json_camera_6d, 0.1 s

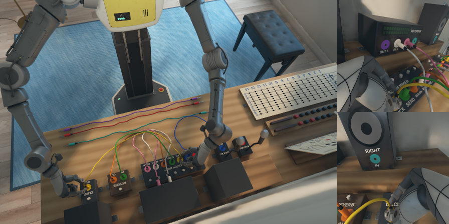R -380 338 925, 62 28 74, 7 91 -40, 4, tips 16 35 134, 18 64 135, 7 46 76, -11 45 67. L 67 226 1002, -73 22 64, 13 -89 45, 7, tips 16 -34 134, 17 -67 135, 7 -48 78, -11 -43 70. Base. Camera 1074, 4 -47 -88
{"right": {"position": [-0.380, 0.338, 0.925], "rotation": [0.784, -0.304, -0.541, 0.074, 0.912, -0.404], "gripper": 0.004, "thumb": [0.016, 0.035, 0.134], "index": [0.018, 0.064, 0.135], "middle": [0.007, 0.046, 0.076], "ring": [-0.011, 0.045, 0.067]}, "left": {"position": [0.067, 0.226, 1.002], "rotation": [-0.666, -0.411, -0.622, 0.130, -0.886, 0.446], "gripper": 0.007, "thumb": [0.016, -0.034, 0.134], "index": [0.017, -0.067, 0.135], "middle": [0.007, -0.048, 0.078], "ring": [-0.011, -0.043, 0.070]}, "base": [0.000, 0.000, 0.000]}

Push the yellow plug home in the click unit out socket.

{"right": {"position": [-0.381, 0.334, 0.920], "rotation": [0.784, -0.305, -0.541, 0.075, 0.911, -0.406], "gripper": 0.016, "thumb": [0.015, 0.028, 0.134], "index": [0.016, 0.074, 0.135], "middle": [0.007, 0.046, 0.078], "ring": [-0.011, 0.043, 0.071]}, "left": {"position": [0.066, 0.222, 0.997], "rotation": [-0.663, -0.416, -0.622, 0.130, -0.883, 0.451], "gripper": 0.016, "thumb": [0.015, -0.028, 0.134], "index": [0.016, -0.071, 0.136], "middle": [0.007, -0.047, 0.079], "ring": [-0.011, -0.043, 0.070]}, "base": [0.000, 0.000, 0.001]}
